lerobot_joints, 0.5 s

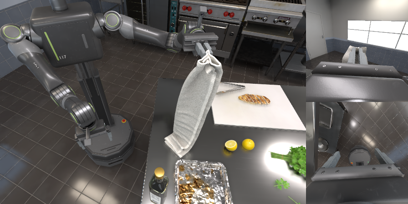R joints 54 -17 65 -6 -116 22, 601 8 147, 0 0 -100, 0 -100 0, 110. L joints 39 64 93 76 -32 -6, 679 428 544, 94 -32 10, -32 -95 0, 9. Torso joints 841. Camera 1060 115 834, -64 23 -73, 35 94 -1
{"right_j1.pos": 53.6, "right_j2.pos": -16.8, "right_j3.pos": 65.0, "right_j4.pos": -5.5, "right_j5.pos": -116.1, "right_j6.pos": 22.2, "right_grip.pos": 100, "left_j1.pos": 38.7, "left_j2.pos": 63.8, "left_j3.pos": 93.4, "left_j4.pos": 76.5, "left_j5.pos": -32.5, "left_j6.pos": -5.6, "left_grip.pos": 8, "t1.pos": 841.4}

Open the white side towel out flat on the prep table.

{"right_j1.pos": 53.6, "right_j2.pos": -16.8, "right_j3.pos": 65.0, "right_j4.pos": -5.5, "right_j5.pos": -116.1, "right_j6.pos": 22.2, "right_grip.pos": 100, "left_j1.pos": 38.6, "left_j2.pos": 63.8, "left_j3.pos": 93.5, "left_j4.pos": 76.3, "left_j5.pos": -32.4, "left_j6.pos": -5.4, "left_grip.pos": 5, "t1.pos": 841.4}
